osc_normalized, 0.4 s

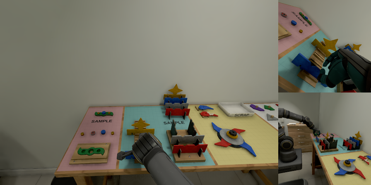R 359 126 65, 9 0 -100, 99 -11 9, 2, tips 15 29 90, 15 50 92, 5 36 62. Base. Camera 29 155 528, 87 -4 -50, -4 -100 0

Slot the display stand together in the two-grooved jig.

[0.003, -0.001, -0.125, 0.000, 0.000, 0.000, 0.96, 0.000, 0.000, 0.000, 0.000, 0.000, 0.000, 0.000, 0.000, 0.000, 0.000, 0.000, 0.000]
